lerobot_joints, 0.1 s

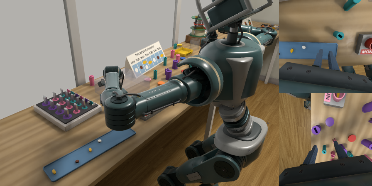R joints 86 97 -76 125 -83 98 -81, 301 -415 152, 0 0 -100, 94 34 0, 54. L joints 98 83 -101 125 -91 86 25, 345 347 87, 0 -1 -100, -29 -96 1, 19. Torso joints 313. Base. Camera -292 900 685, 58 -65 -50, -74 -67 0
{"right_j1.pos": 85.8, "right_j2.pos": 97.1, "right_j3.pos": -75.5, "right_j4.pos": 125.1, "right_j5.pos": -83.5, "right_j6.pos": 98.3, "right_j7.pos": -81.4, "right_grip.pos": 49, "left_j1.pos": 97.8, "left_j2.pos": 82.9, "left_j3.pos": -101.1, "left_j4.pos": 124.8, "left_j5.pos": -90.7, "left_j6.pos": 86.1, "left_j7.pos": 25.1, "left_grip.pos": 17, "t1.pos": 313.5, "forward.pos": 0.0, "left.pos": 0.0, "turn_left.pos": 0.0}

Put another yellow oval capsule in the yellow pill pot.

{"right_j1.pos": 85.8, "right_j2.pos": 97.1, "right_j3.pos": -75.5, "right_j4.pos": 125.1, "right_j5.pos": -83.5, "right_j6.pos": 98.3, "right_j7.pos": -81.4, "right_grip.pos": 49, "left_j1.pos": 96.9, "left_j2.pos": 89.3, "left_j3.pos": -99.8, "left_j4.pos": 119.6, "left_j5.pos": -91.1, "left_j6.pos": 86.9, "left_j7.pos": 14.6, "left_grip.pos": 17, "t1.pos": 313.5, "forward.pos": 0.1, "left.pos": -0.1, "turn_left.pos": 0.0}
